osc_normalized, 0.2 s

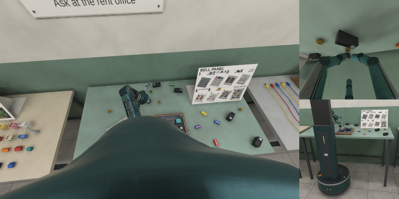R 520 -29 933, 57 -32 -75, 74 59 31, 62, tips 0 -16 153, 13 8 152, -75 43 151. Base. Head -7 62. Camera 94 -8 1664, 47 -5 -88, -12 -99 0

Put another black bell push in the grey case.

[0.101, 0.007, 0.011, 0.296, -0.224, -0.398, 0.16, 0.000, 0.000, 0.000, 0.000, 0.000, 0.000, 0.000, 0.000, 0.000, 0.000, 0.000, 0.000, 0.000, 0.000]
